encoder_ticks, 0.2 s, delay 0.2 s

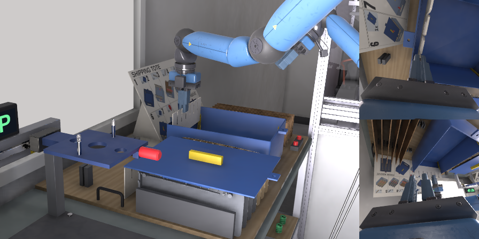R joints 6 11 111 38 -101 -53, 543 -129 309, 32 58 -75, -88 48 0, 16. L joints 1 37 56 0 -93 116, 647 229 175, 0 0 -100, -89 -46 0, 2. Torso joints 825. Base. Camera -372 1084 549, 74 -61 -30, -63 -78 3
2118,2173,3312,2484,902,1449,16,2065,2468,2682,2051,995,3365,2,825,0,0,2048

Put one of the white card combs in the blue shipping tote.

2119,2173,3312,2484,902,1449,16,2065,2485,2555,2051,1106,3365,0,825,0,0,2048
